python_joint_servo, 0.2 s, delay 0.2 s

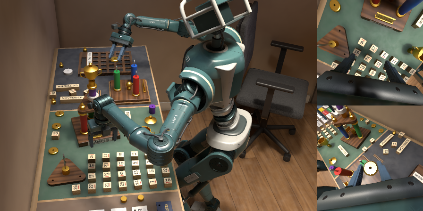R joints 76 38 -67 76 -69 74 -54, 563 -108 194, 4 70 -71, 100 -5 0, 41. L joints 120 98 -118 123 -91 85 -15, 333 407 135, 11 -9 -99, -65 -76 0, 86. Torso joints 332. Base. Camera -309 1398 1202, 30 -74 -60, -91 -41 4
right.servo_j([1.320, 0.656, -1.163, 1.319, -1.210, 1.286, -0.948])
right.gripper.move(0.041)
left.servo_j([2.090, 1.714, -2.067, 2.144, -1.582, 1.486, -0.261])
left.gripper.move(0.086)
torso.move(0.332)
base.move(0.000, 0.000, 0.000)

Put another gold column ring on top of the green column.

right.servo_j([1.322, 0.700, -1.143, 1.396, -1.168, 1.347, -0.974])
right.gripper.move(0.031)
